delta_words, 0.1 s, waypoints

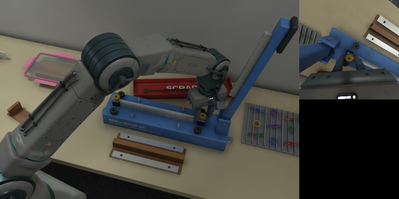R 191 850 689, 1 100 -1, -95 1 -31, 34. Base. Camera 951, 1 75 66, 100 -2 0

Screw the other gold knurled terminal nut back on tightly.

R left 1 near 1 ccw 33 B500500501
